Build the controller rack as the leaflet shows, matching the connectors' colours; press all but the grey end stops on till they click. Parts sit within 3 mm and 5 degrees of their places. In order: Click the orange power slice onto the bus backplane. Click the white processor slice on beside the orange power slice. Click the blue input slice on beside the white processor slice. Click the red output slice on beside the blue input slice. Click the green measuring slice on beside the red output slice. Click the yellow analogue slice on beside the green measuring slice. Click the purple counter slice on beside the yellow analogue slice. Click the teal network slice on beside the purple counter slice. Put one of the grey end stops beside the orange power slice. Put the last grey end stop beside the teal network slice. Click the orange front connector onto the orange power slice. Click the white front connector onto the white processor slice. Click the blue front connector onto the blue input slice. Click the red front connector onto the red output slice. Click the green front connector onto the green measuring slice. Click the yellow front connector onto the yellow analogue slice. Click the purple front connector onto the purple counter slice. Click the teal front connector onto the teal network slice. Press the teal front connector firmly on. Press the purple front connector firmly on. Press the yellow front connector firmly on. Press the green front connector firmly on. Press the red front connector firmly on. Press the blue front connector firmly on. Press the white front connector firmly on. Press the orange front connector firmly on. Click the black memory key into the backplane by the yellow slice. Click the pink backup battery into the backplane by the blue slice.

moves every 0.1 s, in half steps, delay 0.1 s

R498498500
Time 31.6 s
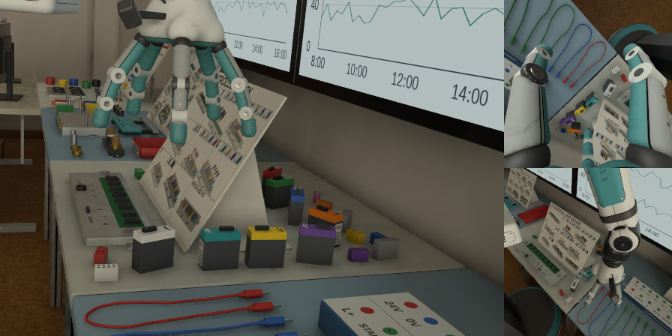C514 R479532432500600500485500599158t500410647i585472647m553573647r447573647l415472647e434388473

R498494500
R498484500e500486500
R498470502e502470500
R498458502e500458500
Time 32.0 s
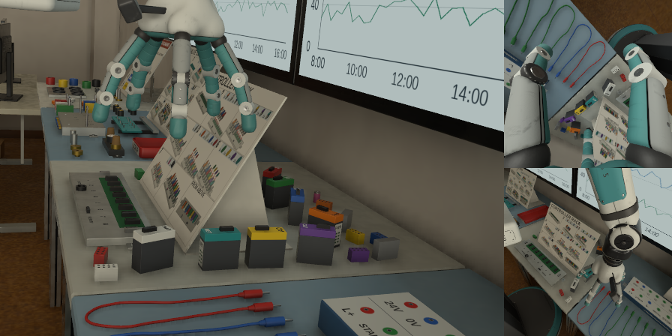C514 R479530432500600500485500599158t500410647i585472647m553573647r447573647l415472647e434387473

R498448500e497454505
R498448500e497454505
R498452500e498456502
R498458502e500460500
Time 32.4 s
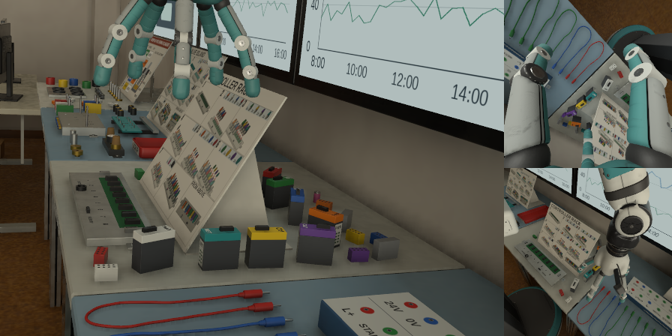C514 R479519432500600500485500599158t500410647i585472647m553573647r447573647l415472647e433377474

R498460500e500462500
R498462500e500462500
R498462500e502462500
R498460502e500460500
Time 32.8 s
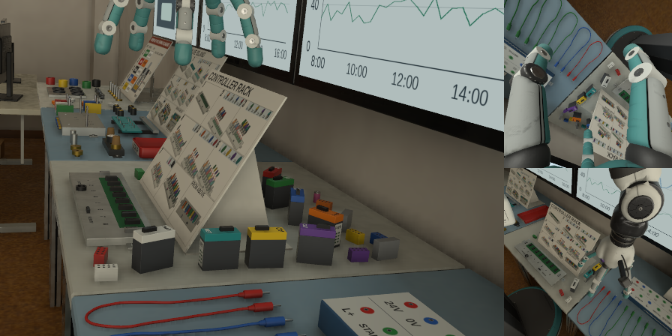C514 R479510432500600500485500599158t500410647i585472647m553573647r447573647l415472647e433368474

R498460502e500460500
R498460500e502462500
R498468500e505466495
R498482500e507476493
